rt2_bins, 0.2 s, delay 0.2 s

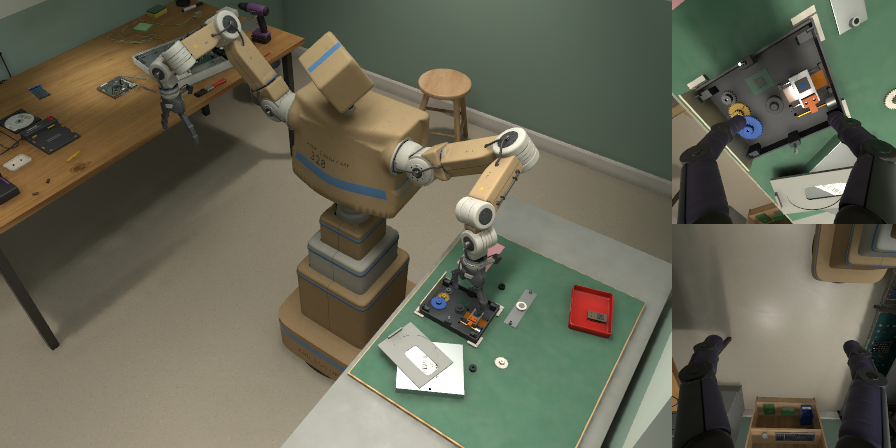R 309 -468 268, 0 0 -100, 0 100 0, 126, tips 0 -74 146, 0 74 147. L 227 547 92, 0 0 -100, 43 90 0, 88, tips 0 56 146, 0 -49 147. Base. Camera 1236 888 1386, -56 -44 -70, -60 80 -2

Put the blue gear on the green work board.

0 128 128 128 128 128 128 0 128 128 128 128 128 128 131 116 129 128 128 90 139 128 124 126 128 135 122 128 128 128
